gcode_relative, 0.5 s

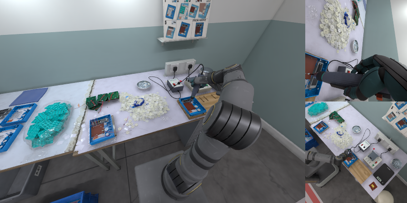R 432 -284 190, 44 -34 -83, 65 76 3, 30, tips 12 16 105, 20 58 105, 5 59 105. Base. Head -17 45. Camera 17 134 574, 68 -21 -71, -29 -96 0

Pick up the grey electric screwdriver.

G91 G1 X0.0 Y0.0 Z0.0 A0.0 B0.0 C0.0 S15.0
M100 (thumb) 1.3 0.0 0.0
